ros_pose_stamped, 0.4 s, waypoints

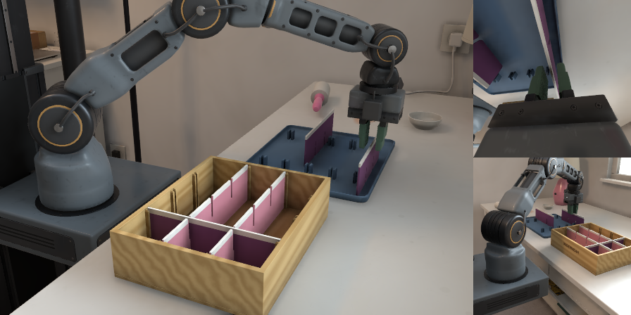R 565 285 82, 0 0 -100, 100 0 0, 20. Base. Camera 716 -677 440, -39 84 -39, 91 42 0
pose: {position: {x: 0.5646, y: 0.2849, z: 0.0822}, orientation: {x: 0.709, y: 0.706, z: -0.003, w: 0.001}}
gripper: {position: 0.0201}
base: {forward: 0.0000, left: 0.0000, turn_left: 0.000}

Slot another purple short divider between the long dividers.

pose: {position: {x: 0.5646, y: 0.2844, z: 0.0682}, orientation: {x: 0.709, y: 0.705, z: -0.002, w: 0.001}}
base: {forward: 0.0000, left: 0.0000, turn_left: 0.001}
